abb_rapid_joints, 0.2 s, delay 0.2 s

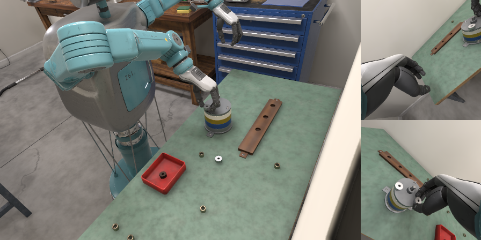R joints 134 26 -119 123 71 -75 112, 487 -108 106, 0 0 -100, 97 -23 0, 18, tips 15 31 124, 24 63 126, 7 63 125. L joints 120 67 -91 129 78 -74 52, 470 231 170, 0 0 -100, -97 25 0, 30, tips 15 -24 125, 23 -70 126, 6 -69 125. Torso joints 234. Base. Camera 722 -700 606, -38 66 -65, 91 39 -14
T_ROB_R: MoveAbsJ [133.8,25.9,-119.0,123.2,71.0,-74.7,112.3], vmax, fine, tool0;
T_ROB_R: g_MoveTo 17.5;
T_ROB_R: Set_thumb [15.0,30.6,124.3];
T_ROB_R: Set_index [23.9,63.0,125.5];
T_ROB_R: Set_middle [6.6,63.2,125.4];
T_ROB_L: MoveAbsJ [119.7,66.5,-90.8,129.3,77.9,-73.8,51.7], vmax, fine, tool0;
T_ROB_L: g_MoveTo 29.9;
T_ROB_L: Set_thumb [14.7,-24.4,124.6];
T_ROB_L: Set_index [23.4,-69.5,125.5];
T_ROB_L: Set_middle [6.2,-69.1,125.2];
Set_torso [234.4];
Set_base [0.0,0.0,0.0];

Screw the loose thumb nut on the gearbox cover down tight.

T_ROB_R: MoveAbsJ [133.4,30.7,-119.3,125.4,67.1,-68.4,101.6], vmax, fine, tool0;
T_ROB_R: g_MoveTo 0.6;
T_ROB_R: Set_thumb [15.6,40.6,121.6];
T_ROB_R: Set_index [23.1,57.9,123.8];
T_ROB_R: Set_middle [6.5,58.2,123.5];
T_ROB_L: MoveAbsJ [119.8,66.5,-90.8,129.3,77.9,-73.9,51.8], vmax, fine, tool0;
T_ROB_L: g_MoveTo 30.4;
T_ROB_L: Set_thumb [14.9,-24.5,124.7];
T_ROB_L: Set_index [23.4,-69.6,125.5];
T_ROB_L: Set_middle [6.1,-69.6,125.2];
Set_base [-0.1,-0.2,0.0];
